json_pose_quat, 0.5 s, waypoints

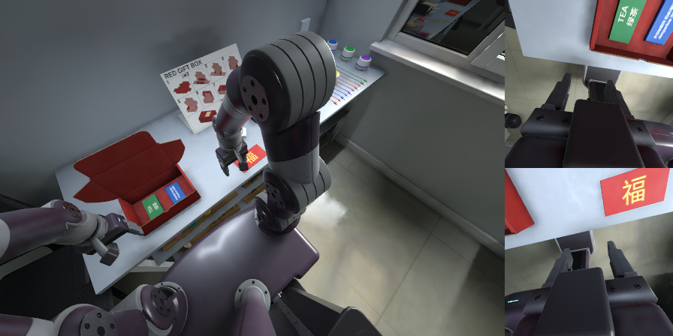R 294 -199 152, 0 0 -100, -1 -100 0, 67. L 292 203 152, 0 0 -100, 0 -100 0, 64. Base. Camera -7 -39 711, 39 -32 -86, -63 -78 0
{"right": {"position": [0.294, -0.199, 0.152], "rotation": [0.002, 1.000, -0.004, 0.002], "gripper": 0.067}, "left": {"position": [0.292, 0.203, 0.152], "rotation": [0.002, 1.000, 0.001, 0.000], "gripper": 0.064}, "base": [0.000, 0.000, 0.000]}

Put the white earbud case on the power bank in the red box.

{"right": {"position": [0.293, -0.200, 0.151], "rotation": [0.001, 1.000, -0.004, 0.003]}, "left": {"position": [0.292, 0.202, 0.153], "rotation": [0.001, 1.000, 0.002, 0.001]}, "base": [-0.004, -0.144, 0.014]}
